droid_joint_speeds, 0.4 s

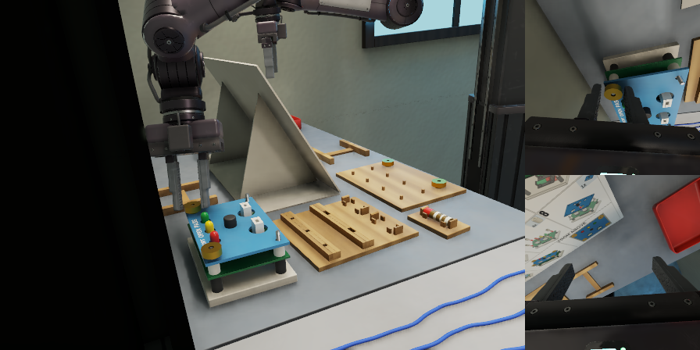R joints 0 -7 -9 106 -22 -108 31, 429 -111 212, 0 0 -100, 0 -100 0, 110. L joints 41 34 -46 46 -65 -54 -6, 522 410 81, -4 34 -94, -99 -11 0, 31. Torso joints 931. Base. Camera 334 938 322, 13 -93 -36, -99 -10 -9

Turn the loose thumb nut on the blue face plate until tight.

[0.00, 0.00, 0.00, 0.00, 0.00, 0.00, 0.00, 0.00, 0.01, -0.02, 0.02, -0.04, -0.01, -0.01, 0.05, 1.00, 0.000, 0.000, 0.000, 0.000]
